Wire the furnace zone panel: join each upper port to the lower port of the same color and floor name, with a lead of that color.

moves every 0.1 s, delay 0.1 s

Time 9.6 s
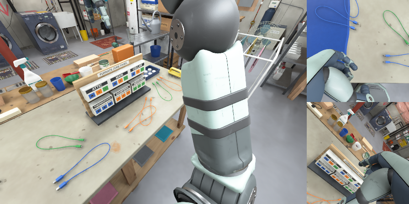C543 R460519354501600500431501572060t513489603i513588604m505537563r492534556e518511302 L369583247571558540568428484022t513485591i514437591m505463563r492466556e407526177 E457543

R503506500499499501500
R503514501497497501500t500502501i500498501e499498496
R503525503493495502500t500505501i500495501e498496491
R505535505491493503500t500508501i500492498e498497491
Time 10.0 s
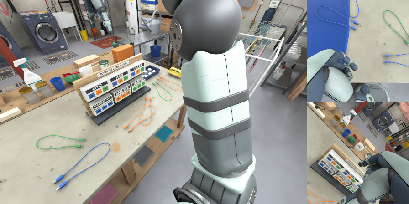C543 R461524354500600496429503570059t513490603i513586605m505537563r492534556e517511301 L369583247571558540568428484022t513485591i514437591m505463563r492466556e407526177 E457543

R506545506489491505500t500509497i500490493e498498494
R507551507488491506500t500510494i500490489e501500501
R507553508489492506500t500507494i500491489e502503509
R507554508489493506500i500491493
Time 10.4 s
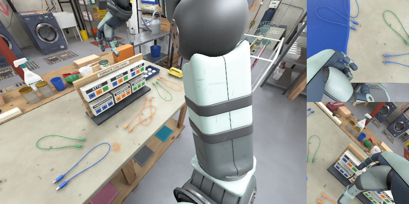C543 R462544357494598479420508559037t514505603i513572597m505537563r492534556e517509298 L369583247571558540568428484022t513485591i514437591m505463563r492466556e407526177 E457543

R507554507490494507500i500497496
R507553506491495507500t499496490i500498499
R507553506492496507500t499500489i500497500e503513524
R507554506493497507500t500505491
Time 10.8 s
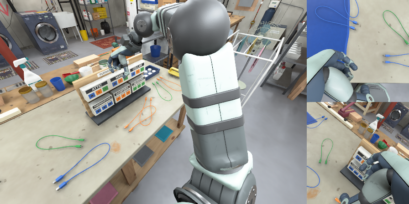C543 R464568359487592463414508551033t513506598i513566591m505537563r492534556e517513305 L369583247571558540568428484022t513485591i514437591m505463563r492466556e407526176 E457543

R507554505494499507500t500508494
R506553505495500506500t500502500i501497499r500500499
R506553506496501506500t501510499i502488496m500500498r500500498
R506553506496502506500t501503499i500501500m500500499r499500500
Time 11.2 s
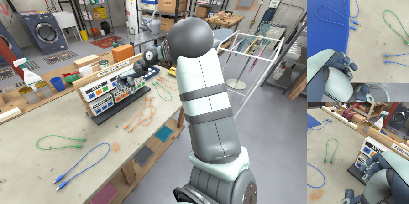C543 R466591362479587455413504549025t513512592i514562591m505537563r492534555e517521317 L369583247571558540568428484022t513485591i514437591m505463563r492466556e407526176 E457543

R506553505497503505500i499504501r500500501
R506552505499503504500m500500501r500500501
R506552504499504502500
R506553504499505501500
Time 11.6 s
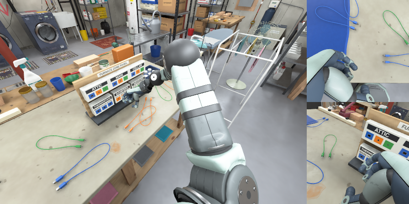C543 R468615364470583453415500552022t514515591i514563591m505537562r492534556e517533328 L369583247571558540568428484022t513485591i514437591m505463563r492466556e407526176 E457543

R506552504501505501500
R505551505501504500500
R505550504501504499500
R505547503501504499500
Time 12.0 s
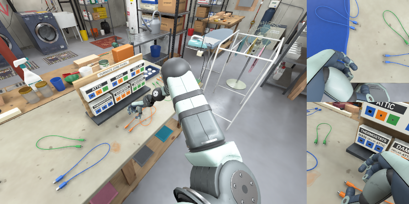C543 R470639367467583455419499558023t514515591i513563591m505537562r492534556e516549336 L369583247571558540568428484022t513485591i514437591m505463563r492466556e407526176 E457543

R503539502501503499500
R502530501501502499500e494526504
R501519500
R501511499
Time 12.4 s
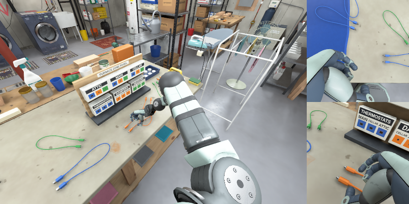C543 R471655367467584457421500561023t514515591i513563591m505537562r492534556e515562339 L369583247571558540568428484022t513485591i514437591m505463563r492466556e407526176 E457543

R501504499
hold
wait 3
R501499498
hold
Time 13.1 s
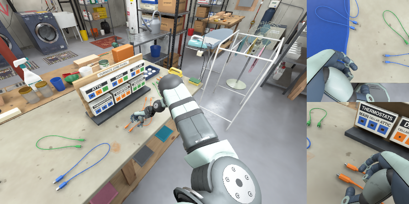C543 R470657368467584457421500561023t514515591i513563591m505537562r492534556e515565340 L369583247571558540568428484022t513485591i514437591m505463563r492466556e407526176 E457543

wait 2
Rt500503500i500497500
R500500499t500502500i500498500
R499502499t500505499i501495499m500500498r500500498
R499504499t500502500i500499500m500499500r500499500
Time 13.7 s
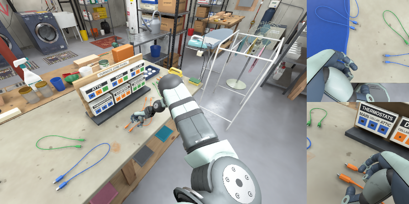C543 R470657367467584457421500561020t514517591i514562591m505537562r492534556e515565340 L369583247571558540568428484022t513485591i514437591m505463563r492466556e407526176 E457543

R499504499t500502499i500497499r500500499
R498504498t500499501i500501501m500500501r500500501
R498504498
R498504498
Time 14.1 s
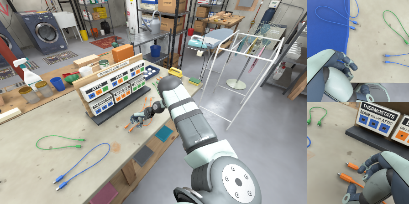C543 R469659367467584457421500561016t514519590i514559591m505536562r492534555e514566340 L369583247571558540568428484022t513485591i514437591m505463563r492466556e407526176 E457543

R498503498500499500500
R498503499
R498504499
R498504498
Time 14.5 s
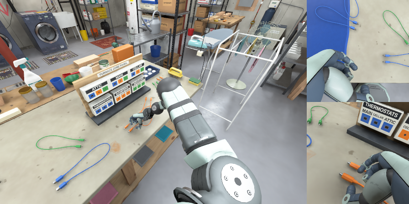C543 R468661367467584456420500560018t514518591i514560592m505537562r492534556e514568340 L370583247571558540568428484022t513485591i514437591m505463563r492466556e407526176 E457543

R498504498
R498504499501499500500
R498504499
R498504498
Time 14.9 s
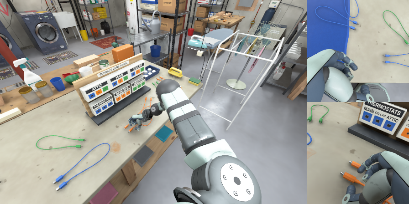C543 R467663366467584457420500560018t514518591i514560592m505537562r492534556e513570340 L370583247571558540568428484022t513485591i514437591m505463563r492466556e407526176 E457543

R499504498
R499504499
R500504499
R500504499
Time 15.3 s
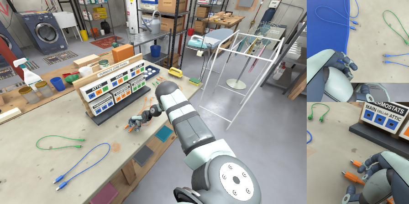C543 R466665366468584457420500560018t514518591i514560592m505537562r492534556e512572340 L370583247571558540568428484022t513485591i514437591m505463563r492466556e407526176 E457543

R501504499
R501505499
R501505499
R501504500
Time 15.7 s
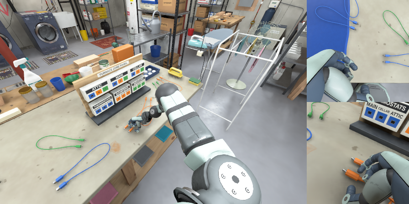C543 R466667366468584457420500560018t514518591i514560592m505537562r492534556e512574340 L370583247571558540568428484022t513485591i514437591m505463563r492466556e407526176 E457543

R501504500
R501505499
R501505499
R501505499
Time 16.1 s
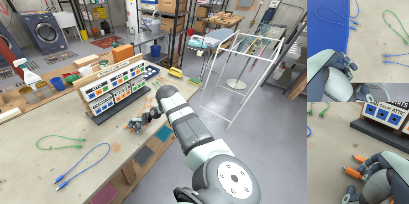C543 R466670366468584457420500560018t514518591i514560592m505537562r492534556e513577340 L370583247571558540568428484022t513485591i514437591m505463563r492466556e407526176 E457543

R501499499t500501500
Rt499501500
Rt499500500
hold
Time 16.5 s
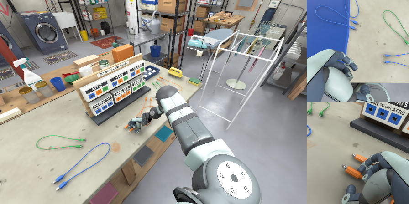C543 R466670366468584457420500560018t514519591i514561592m505537562r492534556e513577340 L369583247571558540568428484022t513485591i514437591m505463563r492466556e406526176 E457543

hold
hold
R501500499t500503500i500497500
Rt500505500i500495500
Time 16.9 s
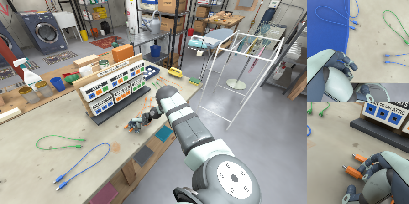C543 R466670366468584457420500560018t514518591i514560592m505537562r492534556e513577340 L370583247571558540568428484022t513485591i514437591m505463563r492466556e407526176 E457543

Ri500495500
Ri501495500
Rt500502500i500495500
Rt500502500i500495500
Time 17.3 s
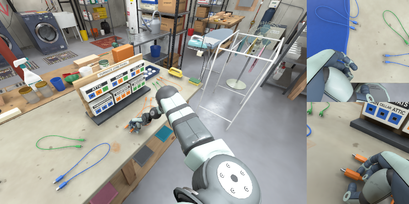C543 R466670366468584457420500560011t514523591i514555592m505537562r492534556e513577340 L369583247571558540568428484022t513485591i514437591m505463563r492466556e407526176 E457543

Rt500502500i500495500
Rt500503500i501494500
Rt500503500i501494500
Rt500500499i500499499
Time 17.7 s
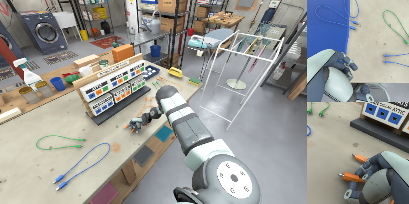C543 R466670366468584457420500560006t515525591i515550592m505537562r492534556e513577340 L369583247571558540568428484022t513485591i514437591m505463563r492466556e407526176 E457543

R500497499t501503498i501495497m500500499r500500499
R500492499t501508496i502492495m500500497r500500497
R501483499t500506498i501494497
R501478499t500504499m500500497
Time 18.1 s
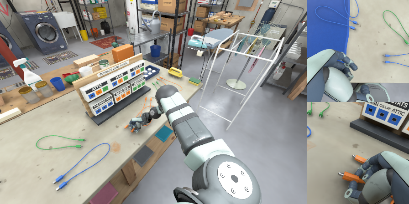C543 R466669366468584457420500560004t515526590i516547591m505537561r492534554e513575340 L369583247571558540568428484022t513485591i514437591m505463563r492466556e407526176 E457543

R501485499i500496498m500500497r500500498
R501494499r500500498
Rm500500497r500500498
hold
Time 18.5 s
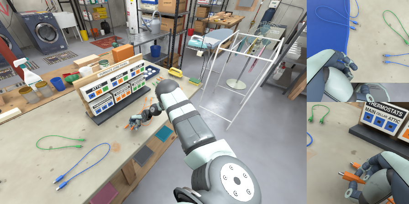C543 R466663366468584457420500560004t515526591i516547591m505537557r492534551e512570340 L370583247571558540568428484022t513485591i514437591m505463563r492466556e407526176 E457543

Rm500500498r500500498
hold
R501496499m500501498r500501498
R500490499
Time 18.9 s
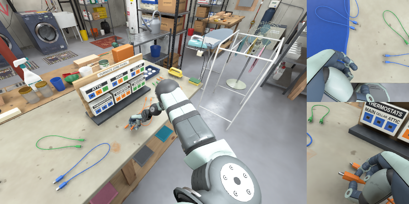C543 R466663366468584457420500560004t515526591i516547591m505537555r492534549e512570340 L370583247571558540568428484022t513485591i514437591m505463563r492466556e407526176 E457543

R500480500499500501500
R500470501497502501500
R499461503494504502500r500501499
R498453505491507503500
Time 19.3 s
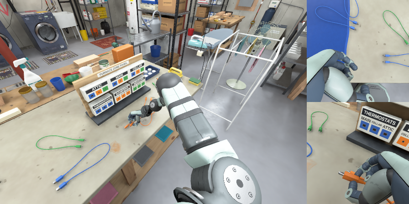C543 R466652367466582455421501561004t515526591i516547591m505538553r492535548e513563339 L370583247571558540568428484022t513485591i514437591m505463563r492466556e407526176 E457543

R498450507488509503500
R497450508487510504500
R497451510486511504500
R496452510485511504500
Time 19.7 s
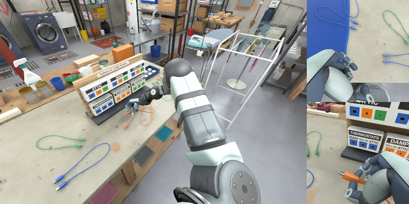C543 R464630370455571446430509571004t515526591i516547591m505538553r492536547e518550337 L370583247571558540568428484022t513485591i514437591m505463563r492466556e407526176 E457543

R496451509486511505500
R496451509486511505500
R496451508486512505500
R497451508485512504500e511485493
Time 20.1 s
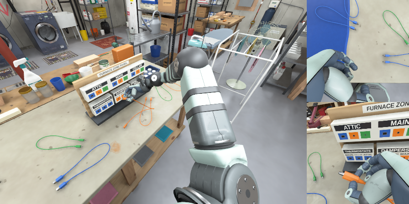C543 R461608374441556441442522579004t515526591i516547591m505538553r492536547e526540334 L369583247571558540568428484022t513485591i514437591m505463563r492466556e407526176 E457543

R496451508485511504500
R496451509486511505500i501495498
R496451509486512505500
R497451508486512505500t501505498
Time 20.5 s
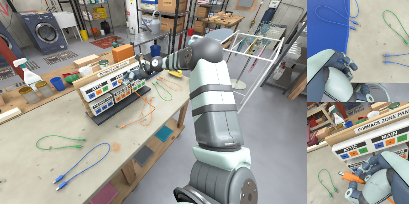C543 R459586379428538442455537581004t515526591i516547592m505538553r492536547e532533331 L369583247571558540568428484022t513485591i514437591m505463563r492466556e407526176 E457543

R497451507486511505500t500505498
R496451507485511505500
R496451508485511504500
R496451508486511504500t501506498i501494497
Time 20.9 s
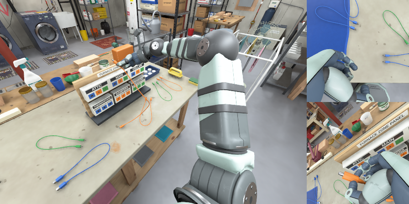C543 R456564383416521449466552578004t515526591i516547592m505538553r492536547e537529327 L369583247571558540568428484022t513485591i514437591m505463563r492466556e406526176 E457543

R496451507486512505500t501507497i501493496m500500499
R496451507486512505500t501508497
R497451507486512504500t501509496i501492495
R497450507485511504500t501510496i502491495
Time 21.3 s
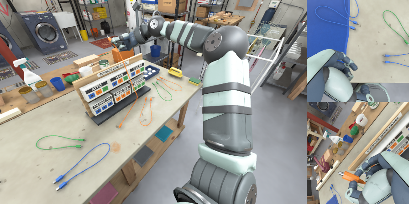C543 R454542387408506462475566571003t515526590i516547592m505538553r492536547e540526325 L369583247571558540568428484022t513485591i514437591m505463563r492466556e406526176 E457543

R495454505486510505500i502491495
R494461502487510505500r500501499
R493469497490508504500
R493478492492506503500t502508496i497493495
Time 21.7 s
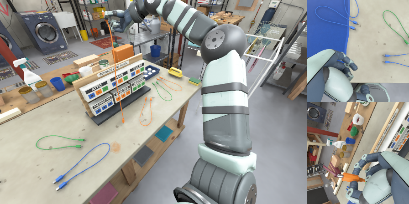C543 R451523389403494477481579559003t514527590i520546592m505538553r492536547e538525324 L369583247571558540568428484022t513485591i514437591m505463563r492466556e407526176 E457543

R492487488494504503500t503505498i497495497
R491494484497502503500t503503498i498496497
R490499481498502502500t502504498i500496498r500500501
R488500478497502502500m500500501e496487486
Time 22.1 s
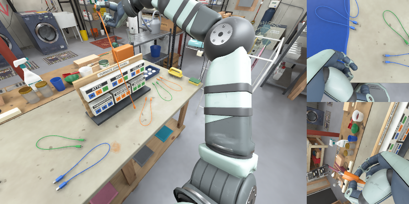C543 R447518384402488483481582553004t516526590i516547591m505538553r492537546e538521320 L369583247571558540568428484022t513485591i514437591m505463563r492466556e407526176 E457543

R486500475497502502500e495486484
R483500472498502501500
R481499469498503501500
R480499466498503501500
